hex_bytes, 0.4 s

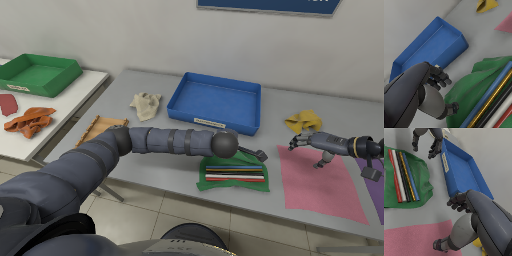R 408 509 266, -5 100 6, -68 -8 73, 80, tips 15 0 124, 21 94 125, 4 94 125, -12 95 121, -28 95 107. L 141 541 314, 1 100 3, -38 4 -92, 41, tips 15 -19 124, 21 -74 125, 4 -76 125, -12 -75 122, -28 -76 109. Base. Head 10 52. Camera 641, 0 79 61, 100 0 0

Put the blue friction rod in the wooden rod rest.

8008008008008008002AA80080080080080080080080080080080080080080080098E84C8D07ED7E34FEB3C8027B97FF7FF8568008018548008008628007FE85F800800800800800800
